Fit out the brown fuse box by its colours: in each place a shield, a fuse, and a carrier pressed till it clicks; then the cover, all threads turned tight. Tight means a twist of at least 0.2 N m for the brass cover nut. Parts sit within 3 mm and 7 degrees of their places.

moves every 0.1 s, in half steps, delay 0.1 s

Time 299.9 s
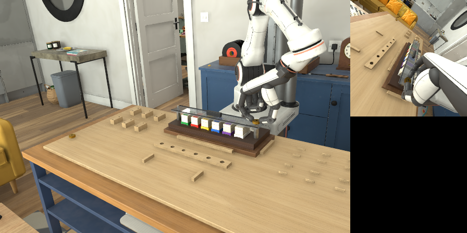C522 R560603480499600499451500587006t525546654i525586657m509561593r486558583l470558575e581515555

R502502498500608498500
R502502498500608498500m500502498r499502498l500501498
R502502498501602496500
R500502498499596496500t501505498i501495498r500501500l501500500
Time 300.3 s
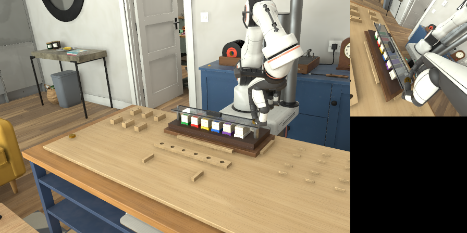C522 R560603480498600500520500598007t525546654i525586657m509563590r486559580l469559572e572521547

R500502500498592498500t499500500i500499500m500499501r501499501l500499501
R500500500498574498500t499499500i500501500
R500498502499514496500t500499500i500502500
R499498504499448496500t500498500i500502500
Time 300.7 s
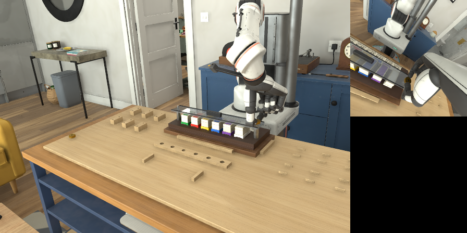C522 R560603479499600501571500570009t524544654i525587657m509562590r487559581l469558573e567520549

R501498504498414498500t500497500i500502499
R501498504498402500500i500502500
R501496506500398502500t500500501i500502500m500499507r499499503l501499502
R499496506502394502500m500499509r499499508l501498508
